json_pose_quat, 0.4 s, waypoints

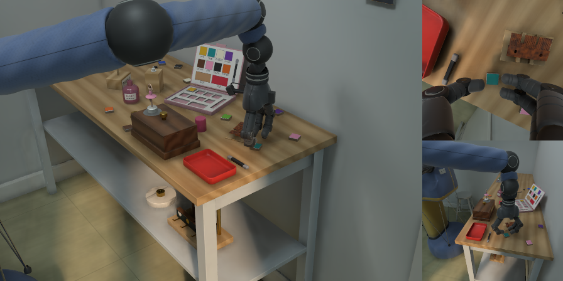R 808 -511 28, 1 1 -100, 87 49 1, 29, tips 0 -26 158, 15 25 160, -15 25 160. Base. Camera 12 -1457 717, 49 72 -49, 82 -58 -3
{"arm": {"position": [0.808, -0.511, 0.028], "rotation": [0.001, 0.506, 0.863, 0.006], "gripper": 0.029, "thumb": [0.000, -0.026, 0.158], "index": [0.015, 0.025, 0.160], "middle": [-0.015, 0.025, 0.160]}, "base": [0.000, 0.000, 0.000]}

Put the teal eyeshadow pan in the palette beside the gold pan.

{"arm": {"position": [0.808, -0.511, 0.015], "rotation": [0.002, 0.505, 0.863, 0.006], "gripper": 0.028, "thumb": [0.000, -0.025, 0.158]}}
